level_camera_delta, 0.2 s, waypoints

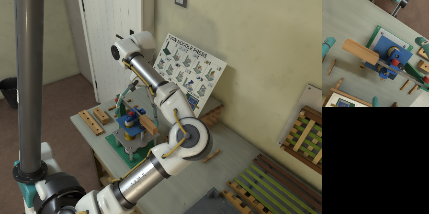R -54 634 731, -2 100 1, -64 -2 77, 175, tips 0 -100 198, 86 49 199, -86 50 198. Base. Camera 929, 3 64 77, 100 -4 0

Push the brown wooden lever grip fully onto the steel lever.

R478466465500500500500t500500500i501500500m500500500 B500500500
